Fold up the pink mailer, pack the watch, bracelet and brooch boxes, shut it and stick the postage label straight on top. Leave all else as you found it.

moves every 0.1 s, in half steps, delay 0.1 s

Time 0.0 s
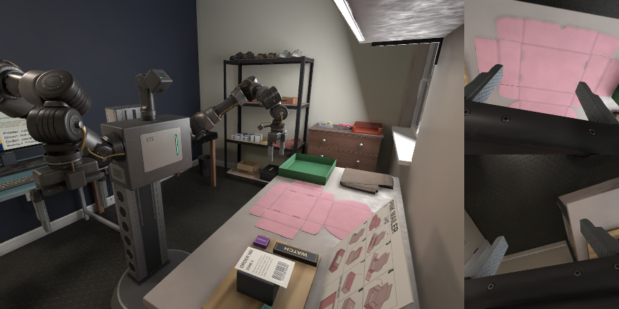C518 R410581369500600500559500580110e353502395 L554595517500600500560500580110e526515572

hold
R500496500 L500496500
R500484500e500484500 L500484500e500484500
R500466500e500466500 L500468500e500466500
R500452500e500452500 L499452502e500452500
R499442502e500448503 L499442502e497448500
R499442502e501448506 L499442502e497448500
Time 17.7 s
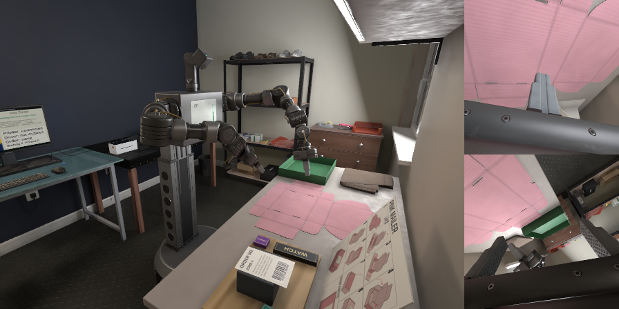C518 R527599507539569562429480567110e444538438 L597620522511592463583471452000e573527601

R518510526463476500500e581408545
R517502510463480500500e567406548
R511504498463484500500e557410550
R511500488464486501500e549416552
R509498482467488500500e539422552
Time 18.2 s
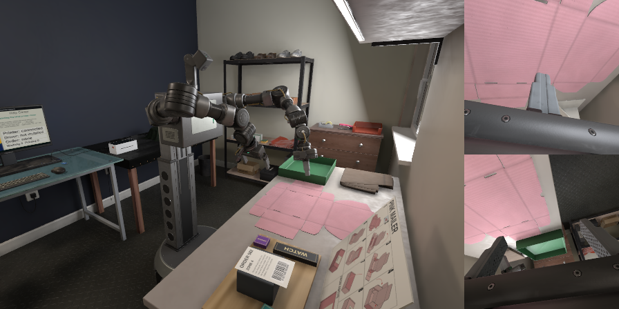C518 R531601510530585543418499557110e460516450 L597620522511592463583471452000e573528601

R510496477468490499500e532428551
R508496476471492498500e525438546
R506494475476494499500e519448542
R506492479481496498500e515458536
R504492481486496499500e510468527
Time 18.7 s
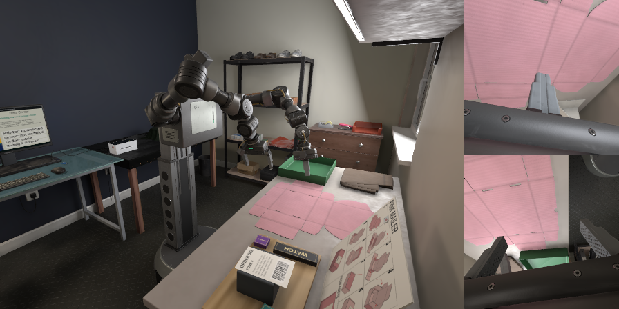C518 R533600504528593525414512550110e466502461 L597620522511592463583471452000e573528601

R502494487490498500500e506476519
R502498491e504490511
R500498497497500500500e502496504
hold
hold
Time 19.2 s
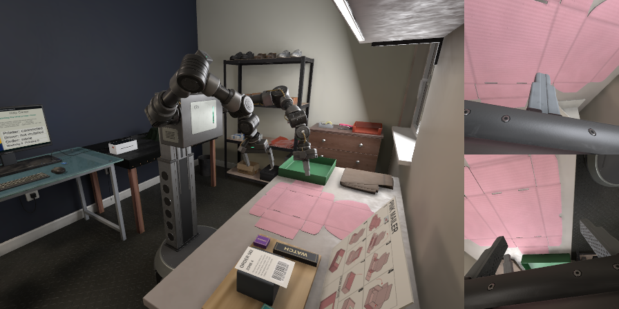C518 R533599502528594521414515549110e467499463 L597620522511592463583471452000e573528601

hold
R521536488498502499480e516546485 L494526495
R539572474495504496461e530590473 L488552489502500501500
R549598464495504496500e540608477 L486570485e497558478
R552598461495504496460e535602486 L487570480e497560480
R551598466494506495460e535596496 L484568485502500501500
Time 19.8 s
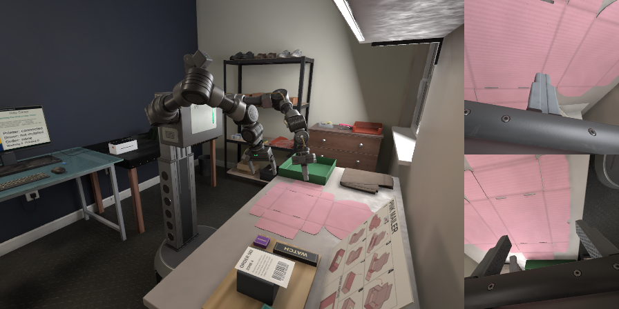C518 R540613497530594518415517550083e473517459 L595630519510593464583472452000e572537598

R548594469494506495460e535586506 L484564488
R548592469494506495469e535580514 L484564488502502501500
R551594466494506495464e529594512 L485566486
R551596466494506495500e528592516 L488562486500500503500
R548594466494506495482 L491556488
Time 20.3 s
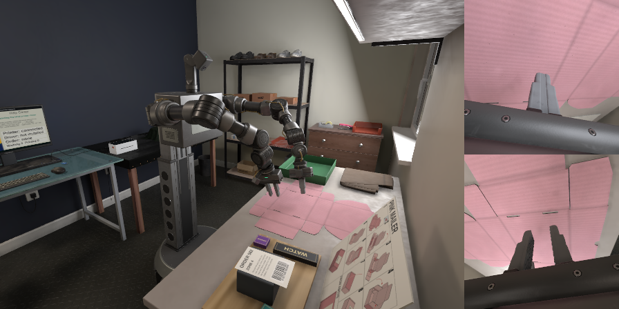C518 R551634490533594513418522553018e480535461 L591645516509593464583473451000e570547592

R542586471494504495500 L493542492
R531574478495504496500 L496528499
R520554487 L499520502
R508538496 L500518500
R503520500
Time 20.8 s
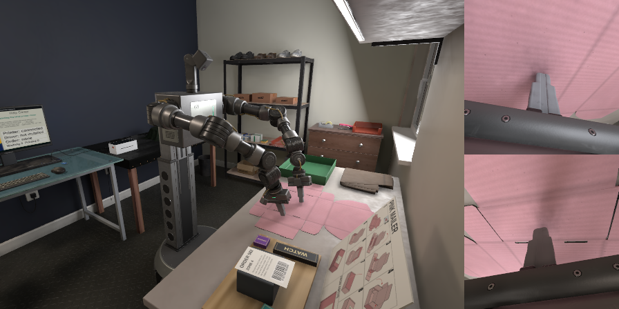C518 R561654483535593508420526555000e486554468 L590655515508593465584474451000e567556589

hold
hold
L500508500
R496508502 L496508502
R481508508502498504500 L481508508502502504500
R462508517504498505500 L461508516505502506500
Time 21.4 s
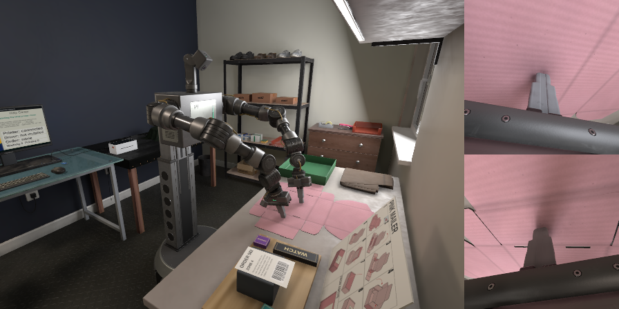C518 R560655483536593508421527555000e486554467 L590655515509593464583473452000e567556590

R448508523504498508500 L448508523507502508500
R442510524506498509500 L444508525506500509500
R442510524507498510500 L442510524506500509500
R444510525507498510500 L444510525506500509500
R444512525506498509500 L444510525507502510500
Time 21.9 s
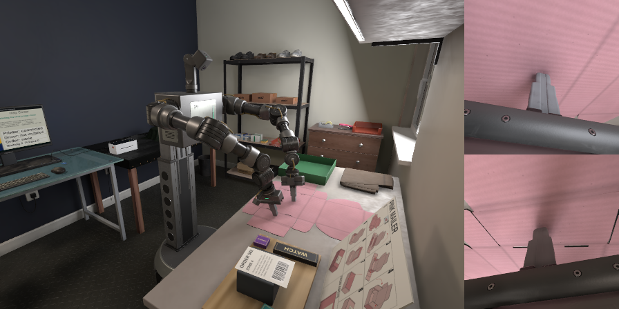C518 R549655488531594511419520554000e481552462 L579655520504594467584480450000e570554593

R444512525506498509500 L444510525507502510500e504494508
R442512524504498511500 L441510526507502510500e504496505
R442510524506498512500 L441510526506502509500e504496508
R444510525507498510500 L444510525506502509500
R444510525506498509500 L444510525507500510500
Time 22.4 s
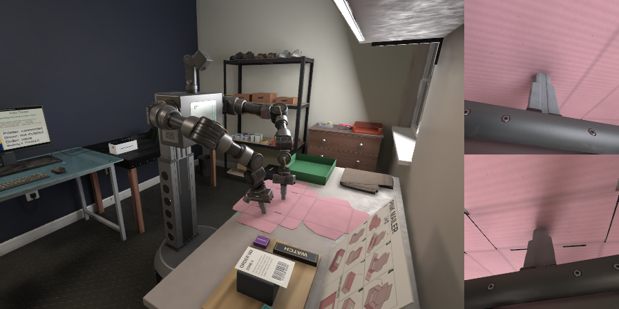C518 R537655494525596515417513554000e477551458 L566655525498596471585487449000e571552595

R442510527506498509500 L442510527507500510500
R444510525506498509500e492500491 L444510525506502509500
R444510525507498510500 L444510525506502509500
R444512525506498509500 L444510525506502509500
R441512526504498511500 L441510526506500512500e498504499
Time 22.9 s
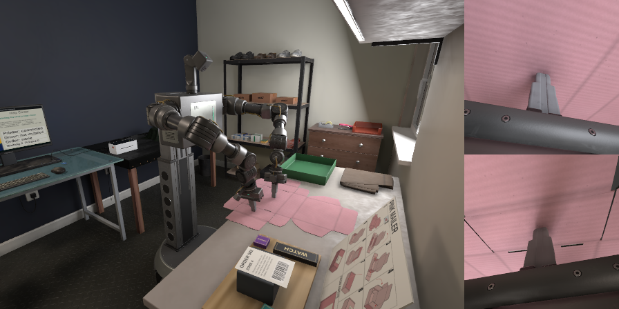C518 R525655499519596519416506553000e473550455 L554655531492597475585494448000e572552597

R442512524506498509500 L445510524506502509500
R460510517 L461510516
L480510510502500504500
R492510504502500504500
hold
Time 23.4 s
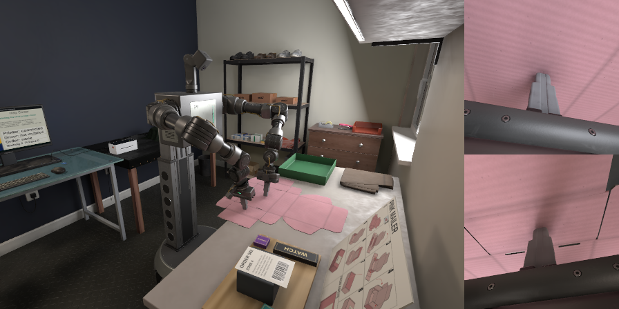C518 R517656502515596521415502553000e471550453 L546656534487597478585499448000e572552597

hold
hold
R496510502
R498510499 L494510505
R502510497 L490510507
L488510509
